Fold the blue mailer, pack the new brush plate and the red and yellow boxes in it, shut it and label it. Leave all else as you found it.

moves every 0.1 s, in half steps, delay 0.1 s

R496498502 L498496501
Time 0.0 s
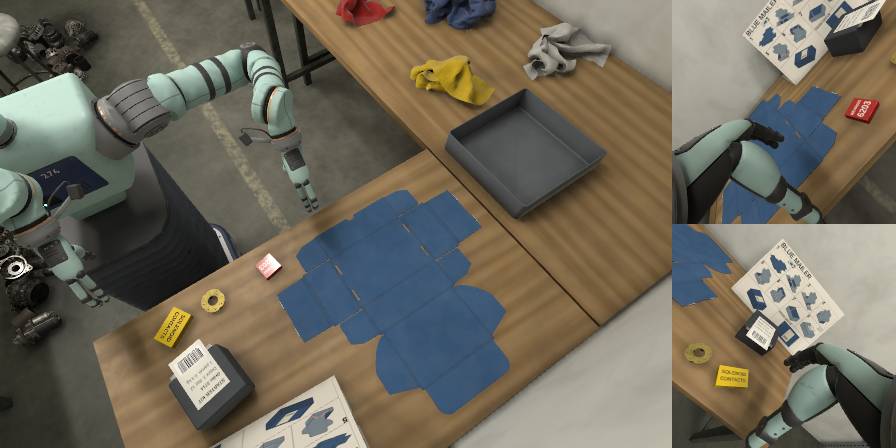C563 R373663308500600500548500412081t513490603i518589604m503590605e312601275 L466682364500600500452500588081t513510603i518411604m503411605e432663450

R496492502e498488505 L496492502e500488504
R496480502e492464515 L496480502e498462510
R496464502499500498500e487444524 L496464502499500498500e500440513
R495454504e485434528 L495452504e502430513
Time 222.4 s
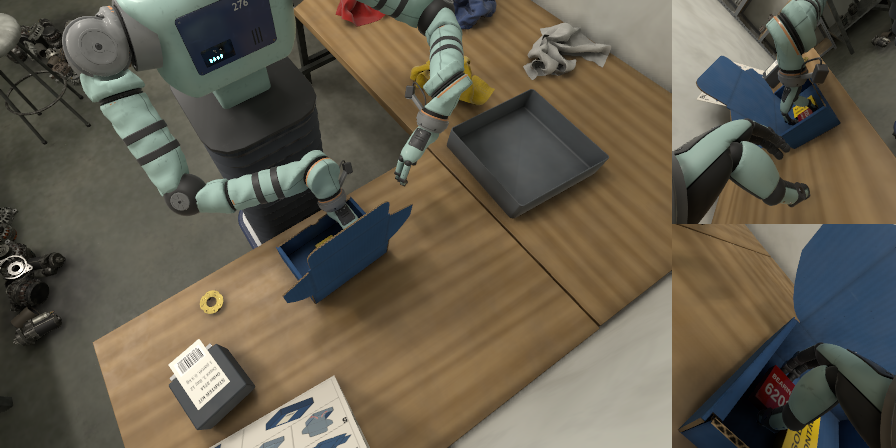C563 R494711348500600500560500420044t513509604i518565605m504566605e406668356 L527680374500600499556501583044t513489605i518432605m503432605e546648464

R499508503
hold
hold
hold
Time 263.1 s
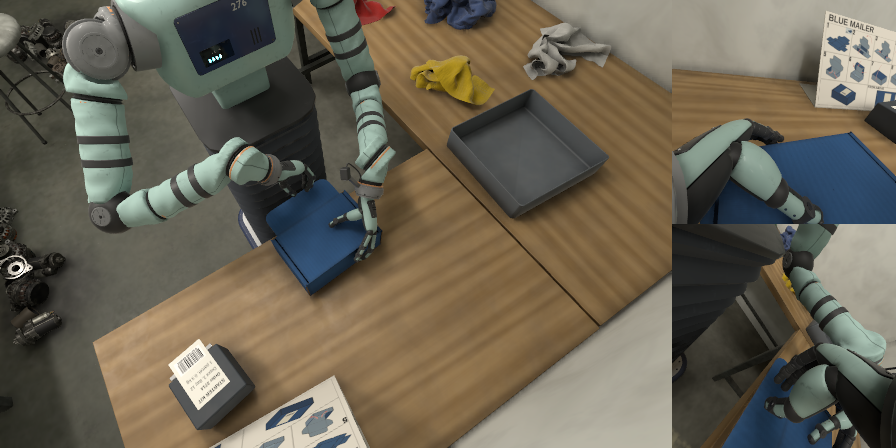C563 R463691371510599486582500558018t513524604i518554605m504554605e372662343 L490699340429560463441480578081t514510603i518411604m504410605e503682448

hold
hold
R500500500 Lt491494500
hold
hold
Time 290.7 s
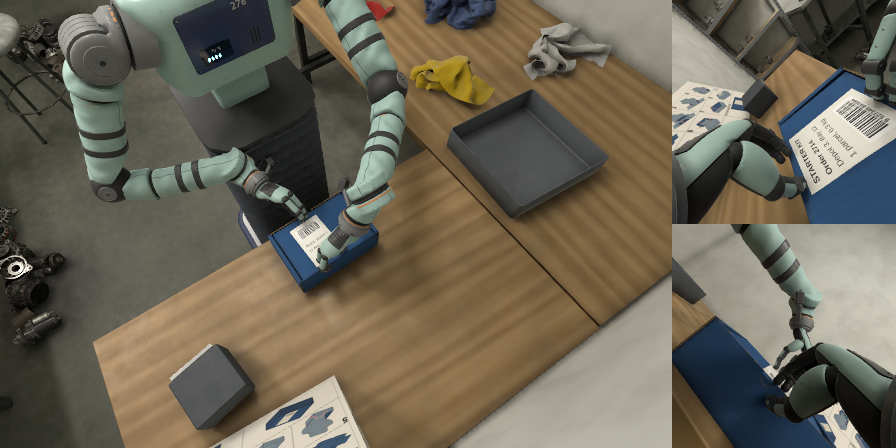C563 R464699355554572455555430454014t513526604i518552605m504552604e355678370 L485695327499600501573500569029t514482605i517439605m503440605e515655412

R521502470 L521502474
R520502472 L518502478
R515502477 L515502481t499500500i501500500
R510502484 L512502488t500501500
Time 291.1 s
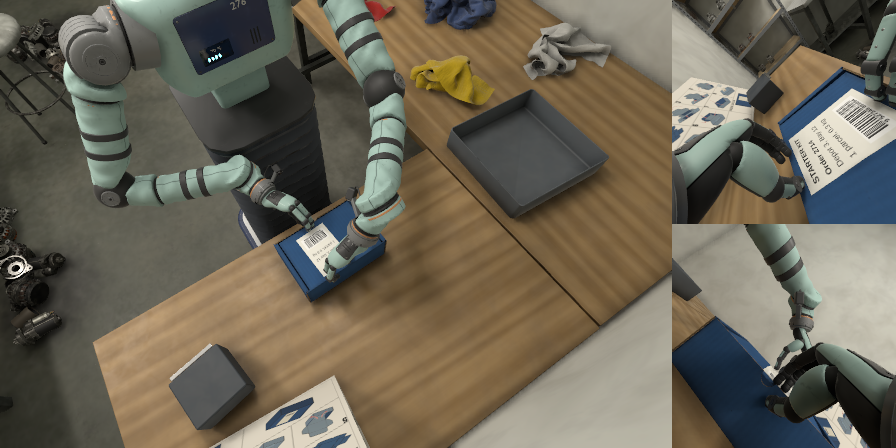C563 R468699350554572456555430454014t513525604i518552605m504552604e358677366 L488695322499600501573500569028t512480604i517440605m503440605e513651407

Lt500501501i501501501
Lt500502501
R503502496
hold
R501500497 L501500502
R498492501 L501494502
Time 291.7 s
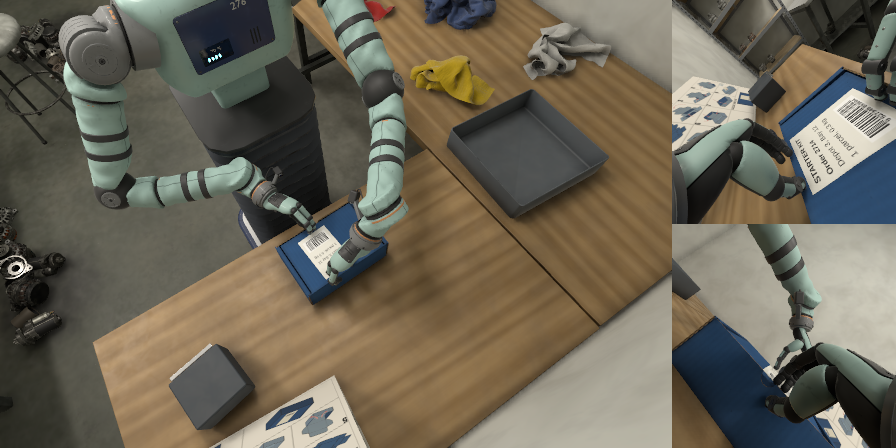C563 R468699349554572456555430454014t513525604i518552605m504552604e359677366 L489695321499600501573501569028t513481605i518440606m503440605e513651407

R496486506 L499490503i500500499
R492484515501502502500t499499501i500502501m500503501 L493490508500504500500
R485488523504502503500 L485492514500506500500
R484492526504504503500 L483494515500506500500
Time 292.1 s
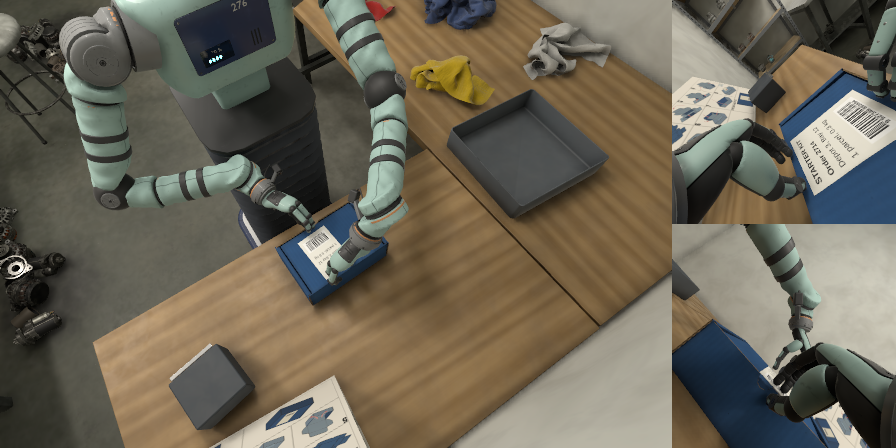C563 R467697351552573456556432453014t513526604i518553605m504552605e357677367 L488694322499600501574500567029t513482605i518441605m503440605e514651408

R491496518i500501500
L497498504
hold
R499500503 L499498503
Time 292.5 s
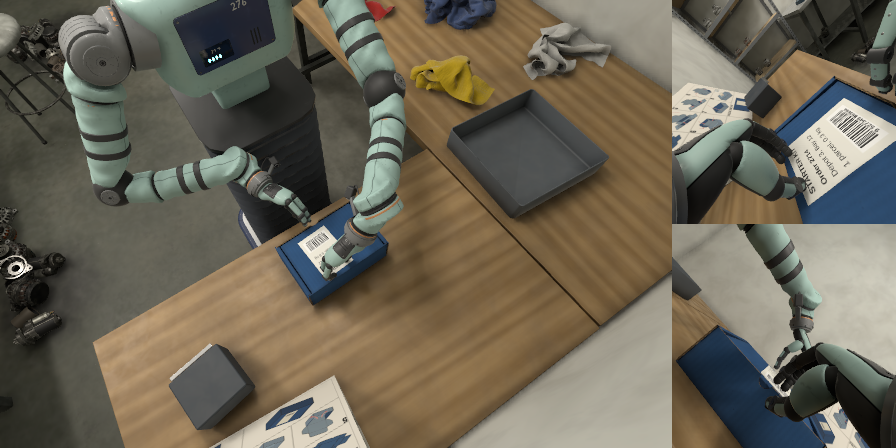C563 R465697354551574456556433451017t512525604i518554605m504554605e357677368 L486694323499600501575500566029t513482605i518440605m503440605e514652408

R491514513500502500500 L494500510500502500500
R483528524 L488504517500504500500
R489528519 L489506514
R498522505 L494508510
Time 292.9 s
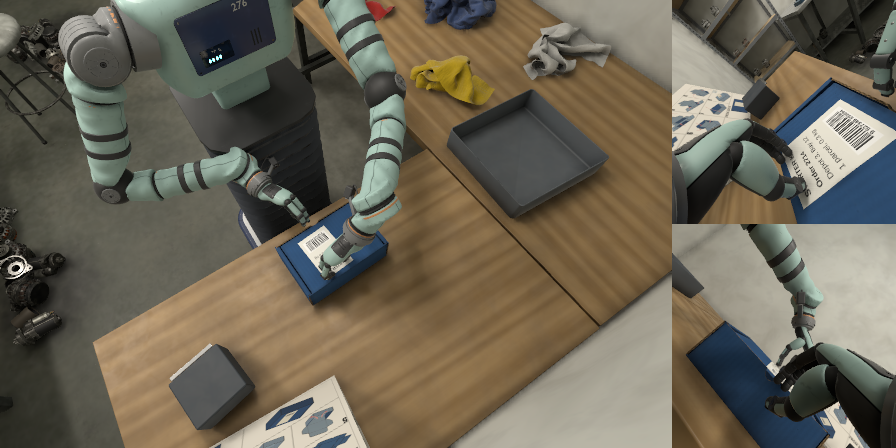C563 R463701356550574456555433451017t512525604i518554605m504554605e355679372 L485695325499600501576500565029t513482605i518440605m503440605e514653409

R505516496501500502500 L493506512
R507510492 L487508520
R504504494 L483508528t502500500
L477508536
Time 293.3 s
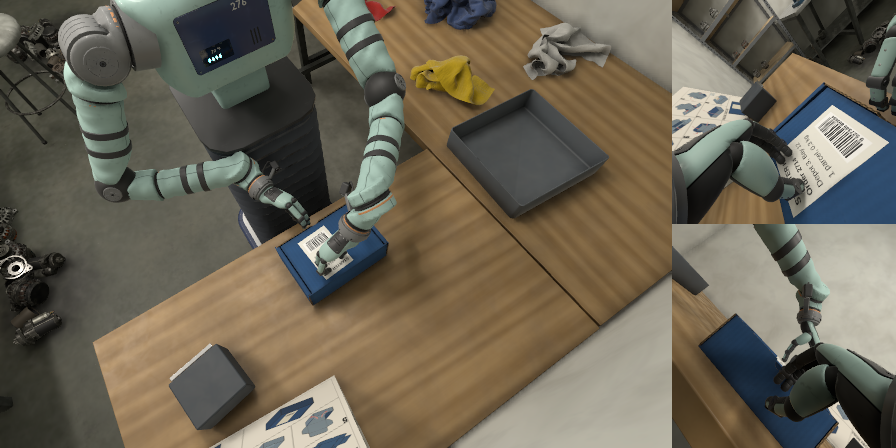C563 R464705355550574456556433451017t512525604i518554605m504554605e356679372 L482695328499600501576500565028t510481604i518440605m503440605e515656412

L475510539t504500500
L476508538t504500500m500499501
L475510539
L476510538t504501500
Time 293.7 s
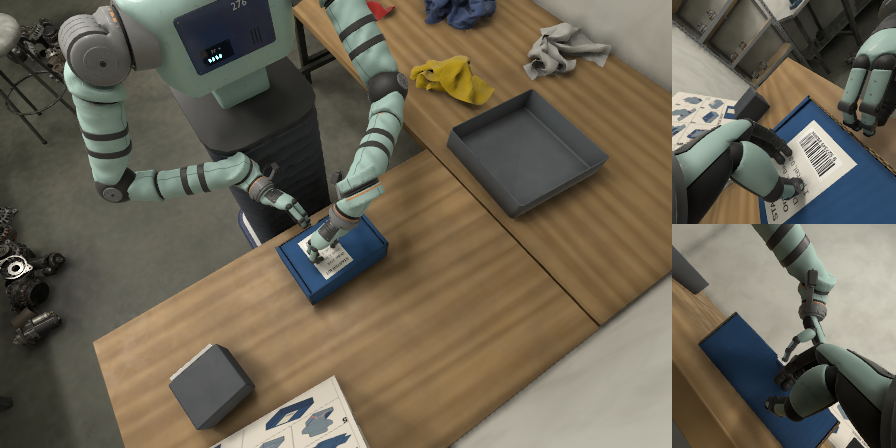C563 R464705355550574456556433451017t512525604i518554605m504554605e356679371 L477696335499600501576500565027t511480604i518440605m503441604e517660418

L476510538t504501500m501498501
L476510538m501498502
L479510535t503502501m501497502
L483510528i500499501
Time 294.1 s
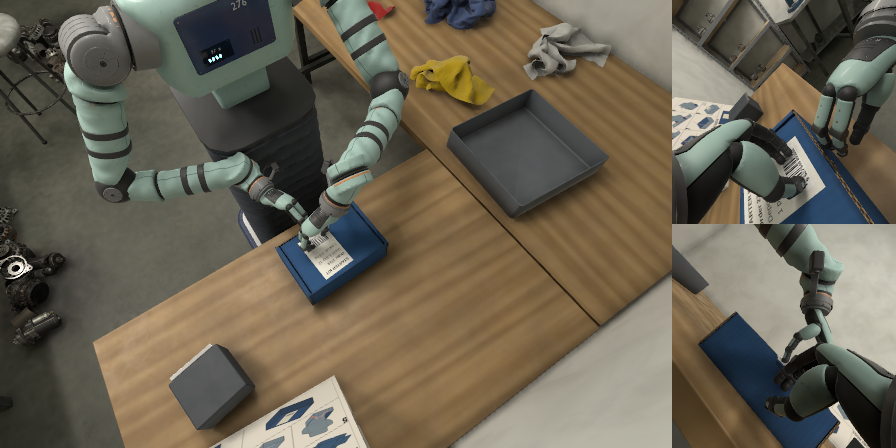C563 R464705355550575456556433451017t512525604i518554605m504554605e356679371 L472696342499600500576501565027t514480604i518441605m504442604e518663423

L491510518
Lm500496502
hold
Lt501502500m500496502
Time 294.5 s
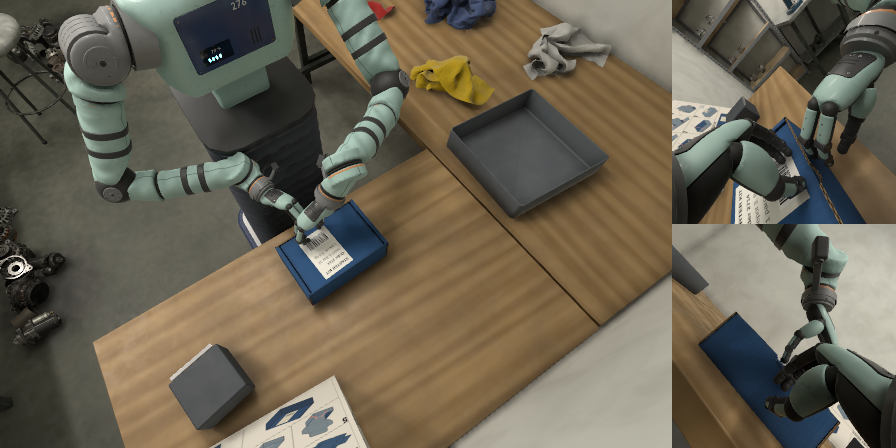C563 R464705355550575456556433451017t512525604i518554605m504554605e356679371 L471696345499600500576501565028t514481605i518440606m504441605e518664424

R497496504 L499506503
R486490507 L499492503i500501499
R470484510t500497500i500503500m500502500 L500476504t500503500i500499499m500494502
R461482506 L507462510t499501500i500499500m500497501
R456480497m500502500 L518458518t498502500i500496500m500499499
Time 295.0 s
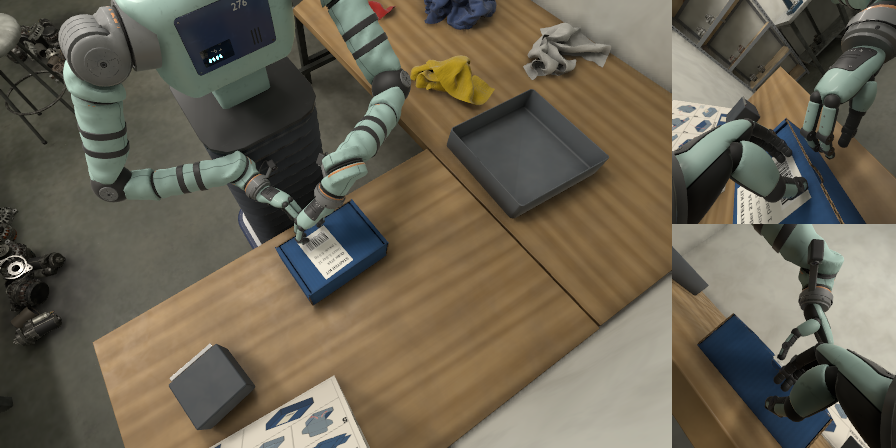C563 R459703356550575456556433451019t512524604i518555605m504555605e350677372 L471693345499600501576500565033t514483604i518440605m504436607e521662424

R459484489t500496500i500504500m500504500 L528466526t498502500
R465486484t500498500i500502500m500503500 L536476533t499502500i500497500e527496529
R467486483t500495500i500505500m500505500 L537478535t500504500i500496500m500497499
R467486483t500498500i500502500m500502500 L537478535t500502500i500498500m500498499
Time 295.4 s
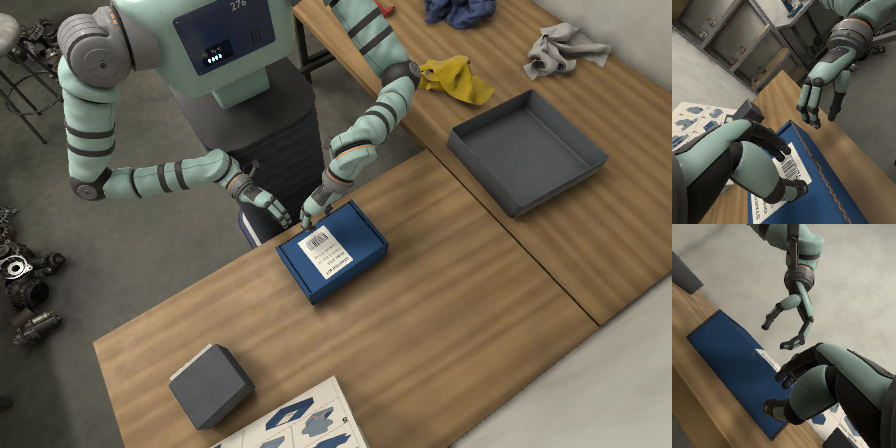C563 R451700353550575456556433451026t512520604i518559605m504559605e342671369 L478686351499600501576500565037t513485605i518436605m504436606e527660429

R467488483t500494500i500506500m500506500 L537480535t500505500i500495500m500494500
R465488484t501498500i500502500m500502500 L537480535t500502500i500498500m500498500
R465486484t501493500i500506500m500506500 L537478535t500506500i500494500m500494500
R467486483t500498500i500501500m500501500 L537478535t500502500i500498500m500498500
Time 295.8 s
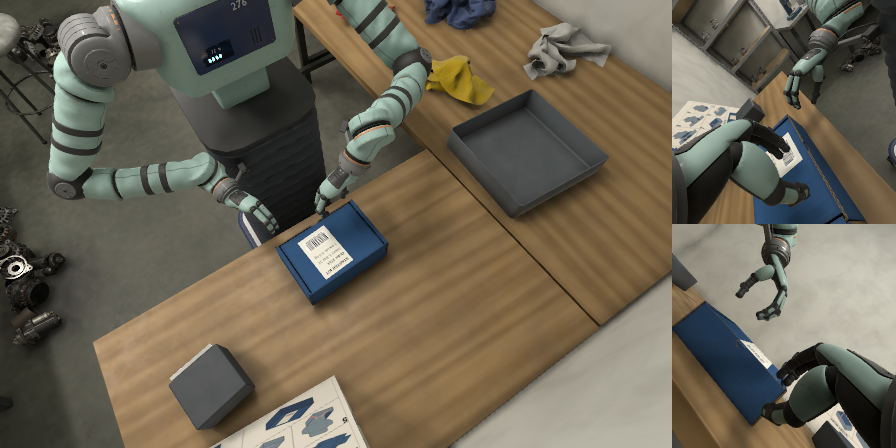C563 R443697349550575456556433451035t513516604i518564605m504563605e335664366 L486682359499600501576500565045t513489605i518432605m504432605e534657437

R467488483t500493500i500506500m500506500 L537480535t500507500i500493500m500494500
R465486484t500498500i500502500m500502500 L539480534t500502500i500498500m500498500e522490536
R465486484t500493500i500507500m500507500 L537478535t500507500i500494500m500494500
R466488481t500498500i500501500m500502500 L537478535t500503500i500498500m500498500
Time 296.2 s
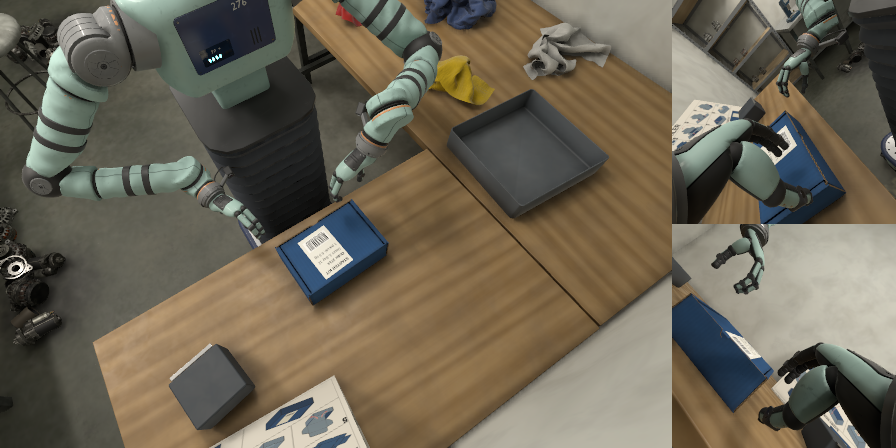C563 R435695345550575456556433451045t513511604i518568605m504568606e328657364 L495678366499600501576500565055t513494605i518427605m504427605e540654445

R466486481t500493500i500506500m500506500 L537478535t500507500i500493500m500493500
R468488485t500494500i500506500m500506500 L534482532
R480492492 L521488521
hold
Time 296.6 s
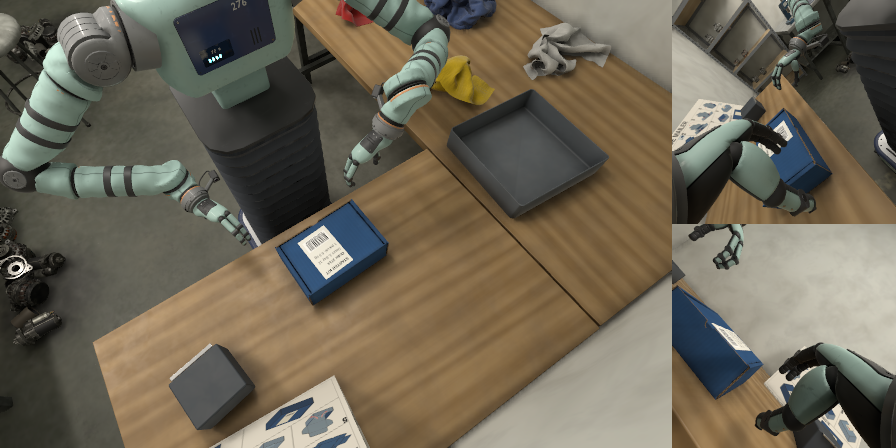C563 R428692341550575456556433451059t512504605i518575606m504575606e324649363 L503674373499600501576500565069t512501605i518420605m503420605e544651452

hold
hold
hold
hold
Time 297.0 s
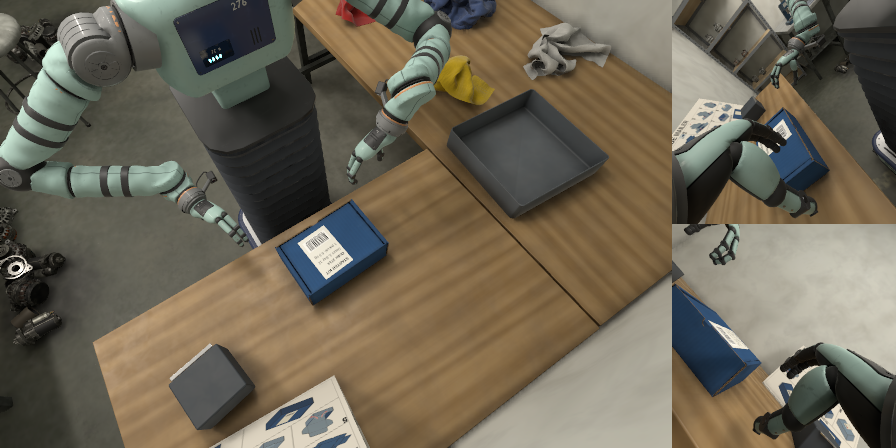C563 R428692341550575456556433451062t513502605i518576606m504577606e324650363 L503674373499600501576500565070t512502605i518419605m503419605e544650452

hold
hold
hold
hold
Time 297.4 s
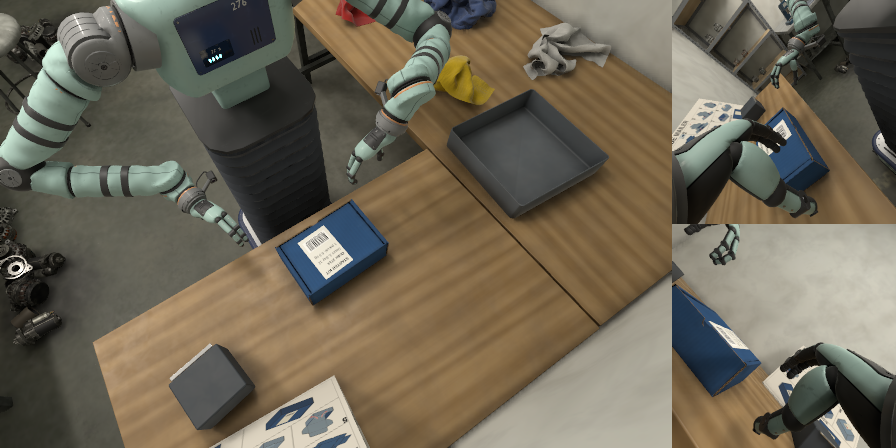C563 R428692341550575456556433451062t513502605i518576606m504577606e324650363 L503674373499600501576500565070t512502605i518419605m503419605e544650452

hold
hold
hold
hold
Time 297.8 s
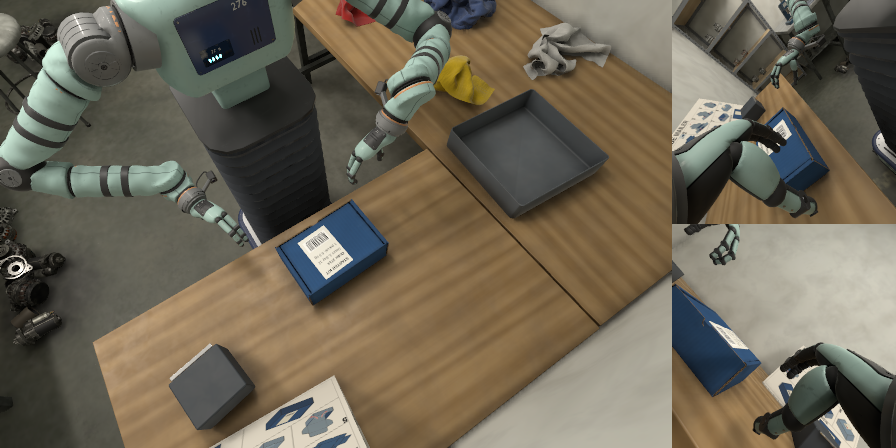C563 R428692341550575456556433451062t513502605i518576606m504577606e324650363 L503674373499600501576500565070t512502605i518419605m503419605e544650452

done
